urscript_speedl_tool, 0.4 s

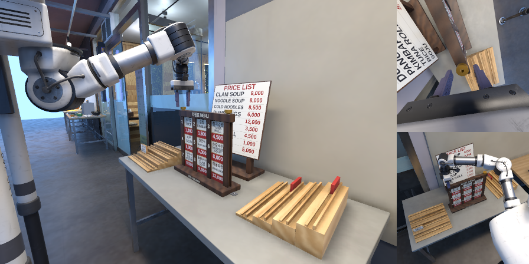R -81 35 985, 0 100 1, -87 1 -49, 48. Base. Camera 391, 0 18 98, 100 1 0

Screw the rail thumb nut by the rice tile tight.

speedl(in_tool([0.020, 0.159, -0.105, 0.00, 0.00, 0.00]), a=5)
rq_move(143)
set_base([0.000, 0.000, 0.000])
